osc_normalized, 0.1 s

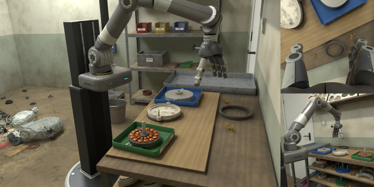R 677 161 181, 2 2 -100, 13 99 2, 152, tips 0 -93 176, 30 90 178, 0 90 178, -30 91 179. Base. Camera 1228 -912 523, -65 69 -33, 74 67 -5

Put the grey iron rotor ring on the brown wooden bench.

[-0.012, -0.006, 0.007, 0.000, 0.000, 0.000, -1.00, 0.000, 0.000, 0.000, 0.000, 0.000, 0.000, 0.000, 0.000, 0.000, 0.000, 0.000, 0.000, 0.000, 0.000, 0.000]
